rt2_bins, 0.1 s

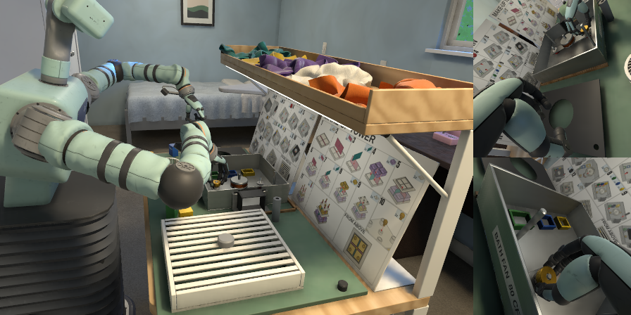R 512 -40 49, -1 -1 -100, 85 52 -1, 20, tips 13 24 104, 18 57 106, 3 57 105. L 499 285 145, 1 0 -100, -64 77 0, 19, tips 14 -17 90, 14 -61 92, 5 -36 62. Base. Camera 296 -978 521, 27 89 -37, 96 -27 4

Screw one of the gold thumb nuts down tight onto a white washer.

0 128 128 128 128 128 85 239 128 128 128 128 128 128 128 128 128 128 128 128 128 128 128 194 128 128 128 128 128 128 128 128 128 128 128 128
